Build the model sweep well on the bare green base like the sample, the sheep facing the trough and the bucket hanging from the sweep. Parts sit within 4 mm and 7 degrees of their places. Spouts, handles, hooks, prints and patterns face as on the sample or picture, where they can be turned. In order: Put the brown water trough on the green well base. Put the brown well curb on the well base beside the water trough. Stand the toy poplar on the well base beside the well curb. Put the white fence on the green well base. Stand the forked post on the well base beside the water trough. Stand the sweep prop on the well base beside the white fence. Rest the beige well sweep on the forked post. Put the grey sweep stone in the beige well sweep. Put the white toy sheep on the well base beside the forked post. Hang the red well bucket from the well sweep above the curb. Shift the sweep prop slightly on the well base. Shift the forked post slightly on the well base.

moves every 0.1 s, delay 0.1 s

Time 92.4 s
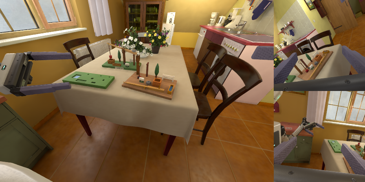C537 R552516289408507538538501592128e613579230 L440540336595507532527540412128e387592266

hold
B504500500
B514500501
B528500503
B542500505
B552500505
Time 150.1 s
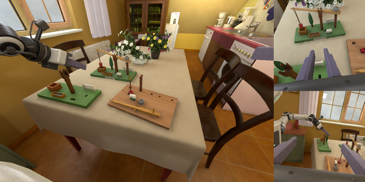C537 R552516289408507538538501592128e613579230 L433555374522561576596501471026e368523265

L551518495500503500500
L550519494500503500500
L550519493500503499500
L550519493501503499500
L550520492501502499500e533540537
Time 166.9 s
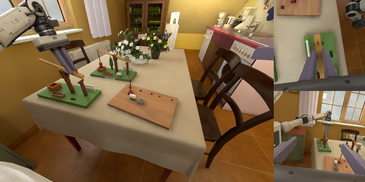C537 R552516289408507538538501592128e613579230 L416562373528596492472500404017e395523308

hold
L500501500
L500503500500500501500
L500504500
L500505500
L500506500
L500505500
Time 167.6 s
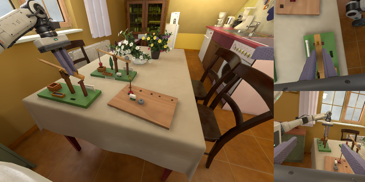C537 R552516289408507538538501592128e613579230 L416564373527596492472500404017e395524308

L500505500
L500505500
L500506500
L500506500
hold
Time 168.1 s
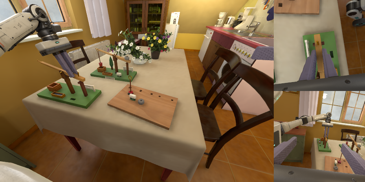C537 R552516289408507538538501592128e613579230 L416567373527596492472500404017e394525308

L500501500
hold
hold
L500501500500500500516
hold
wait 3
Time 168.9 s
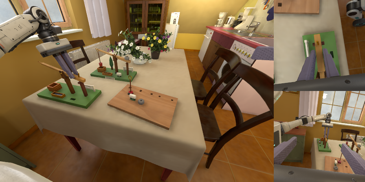C537 R552516289408507538538501592128e613579230 L416568373528596492472500404032e393526308

hold
L500499500
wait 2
L500499500
L500492500
L500482500501499500500
L505473501502495499500
L511468501503490498500
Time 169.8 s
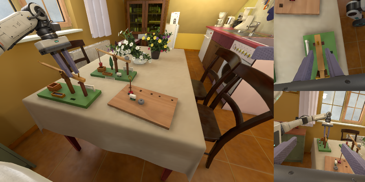C537 R552516289408507538538501592128e613579230 L416564373528596492472500404033e394524308

L517471501504487497500
L520477500505485496500
L521482501505483495500
L523485501505483495532
L525487500505483495500
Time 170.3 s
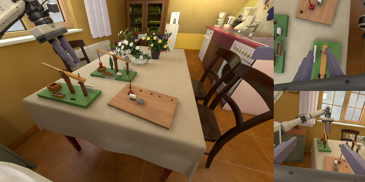C537 R552516289408507538538501592128e613579230 L425550374533594508498509400033e390523304

L527489500505483495500
L529492500504483495500
L531494499504483496500
L534497499504483496500
L537500499503483495500
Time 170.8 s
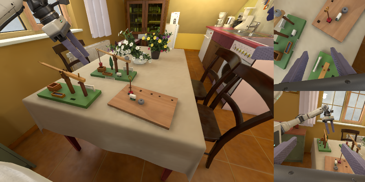C537 R552516289408507538538501592128e613579230 L441545374534590528530517406065e386525300

L538503498503483495500e502496501
L538505497503483495500
L538507497504482495500
L538511497504482496500
L537512496503483495500
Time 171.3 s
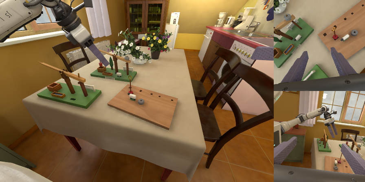C537 R552516289408507538538501592128e613579230 L461547373529584545561520423065e388523302

L535513495503483495500
L531515494504483495500
L528516492504483495500e518492511
L525517490504483495500
L523517489504483496500
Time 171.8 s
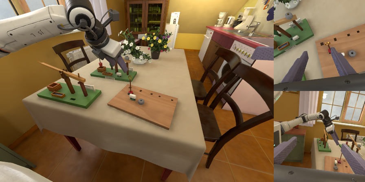C537 R552516289408507538538501592128e613579230 L480554370519579559584518448065e397519308

L521518489504482496500
L520518488504482496500
L519517487504483496500
L519518486504483496500
L518518486505483496500
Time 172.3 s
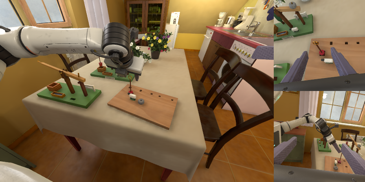C537 R552516289408507538538501592128e614579230 L490563364505573568596516477065e414516317

L517518486504483496500e544498510
L517519486504482495500
L517519486504482495500e547500505
L516521486504483496500e549494499
L515520487504484497500e548489494
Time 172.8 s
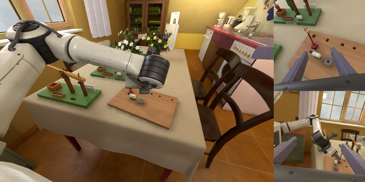C537 R552516289408507538538501592128e614579230 L501574356485567573599507514065e439516322

L513519490504486497500e542493493
L511518493503488497500e534499494
L506516498502492497500e521504497
L502513501501495498500e509506500
L500508502
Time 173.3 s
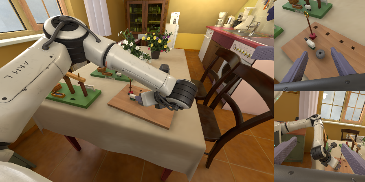C537 R552516289408507538538501592128e613579230 L507585351470563572593501538065e460514319

hold
hold
hold
L498506504
L496513509
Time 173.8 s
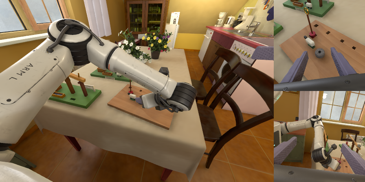C537 R552516289408507538538501592128e613579230 L507587352470563571592500539065e461515320

L494519513
L493520514
L494517512
L496511509500500500462
L498506505
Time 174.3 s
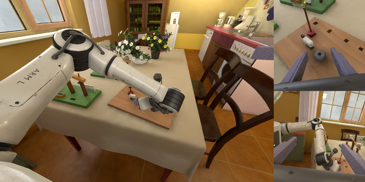C537 R552516289408507538538501592128e613579230 L504596358469563571592500540065e459520322

L499503502
hold
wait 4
L500500500500500500490
hold
hold
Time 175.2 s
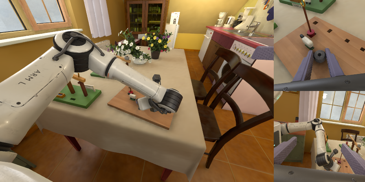C537 R552516289408507538538501592128e613579230 L504597359469563571592500540034e458521322

L500492500
L499481500499501500500
L496469499498502499500
L492461497496504498500
L484458497493507498500e457472494
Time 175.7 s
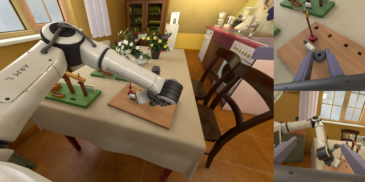C537 R552516289408507538538501592128e613579230 L503587359472565571593500537034e454517321

L477458498491510497500
L469462500491512496500
L463467503493514497500
L459472506495516499500
L457475508497516500500
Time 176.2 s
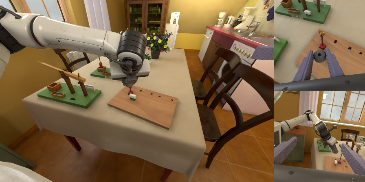C537 R553516289408507538538501592128e613579230 L487566359492576565599498515034e422507316

L455477509501515502500
L453479511504515504500e444521469
L451481512506515506500
L451483512508514507500
L450487512508512508500
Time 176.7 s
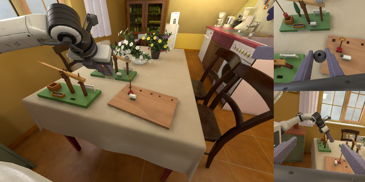C537 R553516289408507538538501592128e613579230 L461555364507573568599504485034e388518300

L449489513508509508500
L448493512508507508500
L449499511507505508500
L456506510506503507500
L466512508504501506500
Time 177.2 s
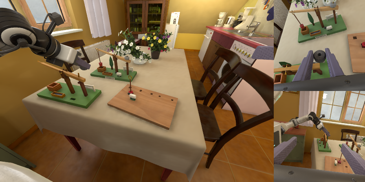C537 R553516289408507538538501592128e614579230 L434551371508563577594521473034e372539282

L479514505503500503500
L490513502501500501500
L496507501
hold
hold
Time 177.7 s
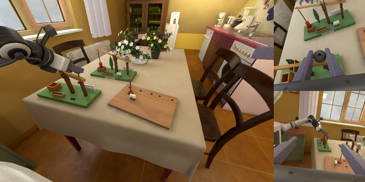C537 R552516289408507538538501592128e613579230 L425557373506561579593526473034e369546274

L501500500
hold
L501502500
L500504500e500504499
L499505501e500506499
L499504501501500500500
L499505500
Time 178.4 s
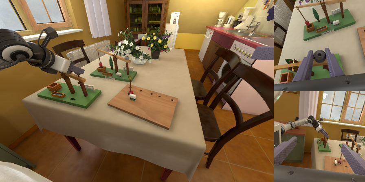C537 R553516289408507538538501592128e613579230 L425558373506561579593525473034e369548274

L499505500
L498505500
L498505500
L499505500
L499504501
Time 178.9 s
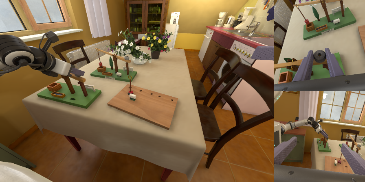C537 R552516289408507538538501592128e613579230 L425561373506561579593526473034e369549273

L499504501
L498505500
L498505500
L499505500
hold
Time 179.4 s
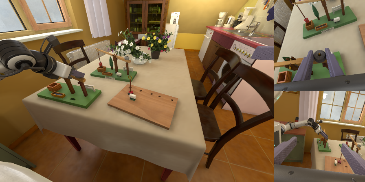C537 R552516289408507538538501592128e613579230 L424564373506561579593526473034e368550272

L500501500
hold
hold
L500501500499500500517
hold
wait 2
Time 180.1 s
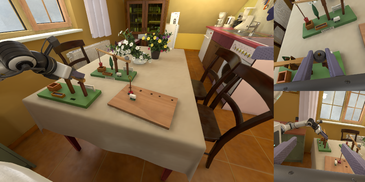C537 R552516289408507538538501592128e613579230 L424564373506561579593526473034e368550272

hold
hold
hold
hold
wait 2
L499494494
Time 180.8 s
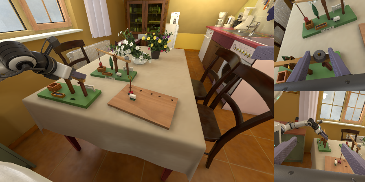C537 R552516289408507538538501592128e613579230 L424565373506561579593526473051e368550272

L500489486
L506484477
L516482472499501500500
L531487474498501499500
L545496481498502499524
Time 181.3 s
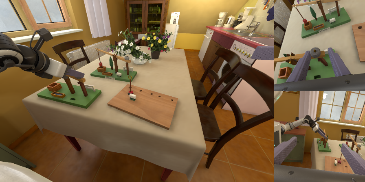C537 R552516289408507538538501592128e614579230 L429557363507561579593525472051e368551271

L552505487498503498500
L554510492497503496500
L554516496497504494500
L553520498498506493500
L551523499498507492500e517480522
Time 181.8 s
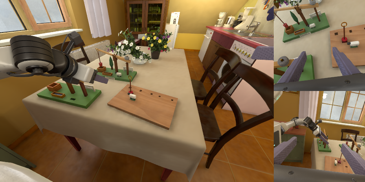C537 R552516289408507538538501592128e613579230 L457562357516564575592518466075e374535286

L550525499498507492500
L548527501498506492500
L545531502498505492500
L536529505498504493500
L527526508
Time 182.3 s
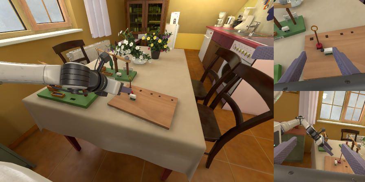C537 R552516289408507538538501592128e613579230 L483577358532564570590503456075e386527301

L516519509500501498500
L509513508
L503506505500501499500
hold
L499500500
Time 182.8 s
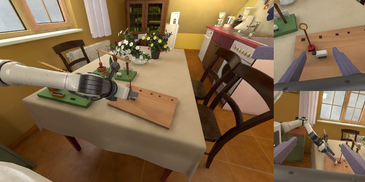C537 R552516289408507538538501592128e614579230 L490585361535563569589500454075e393528307

hold
L500501501
L502506504
L505513509
L507518513e511501509
L506520514e511502509
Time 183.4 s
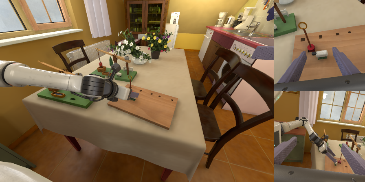C537 R552516289408507538538501592128e614579230 L490587362536563569589500454075e394529309

L506516511e510503508
L504512508500500500468
L502507505
L501503502
hold
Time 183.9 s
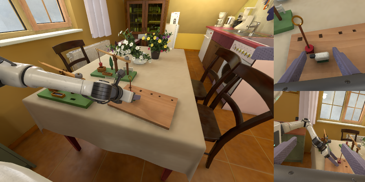C537 R552516289408507538538501592128e613579230 L493596369535563569589500454075e399530312

hold
L500500500
hold
hold
L500500500500499500490
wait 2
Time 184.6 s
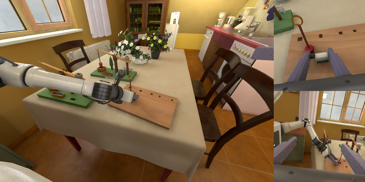C537 R552516289408507538538501592128e613579230 L493596369535563569589500455050e399530312

hold
L500492500
L499482500
L493473498501500499500
L484469496502500498500
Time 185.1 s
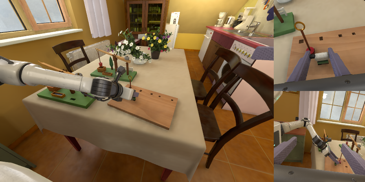C537 R552516289408507538538501592128e613579230 L493592369535563569589500455050e398529312

L470476493505499496500
L457486490507498494500
L451495488509498493500
L451502488509498493500
L451506488509498493500e464534428
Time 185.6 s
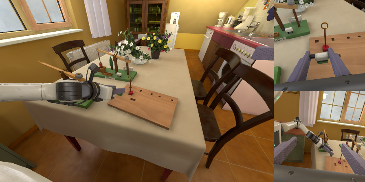C537 R553516289408507538538501593128e613579230 L473582363539550577590497457050e378537292

L451506488508499493500e473534421
L450503488505499495500e483524422
L448500490502499497500
L447496493500499500500
L448493496498499502500
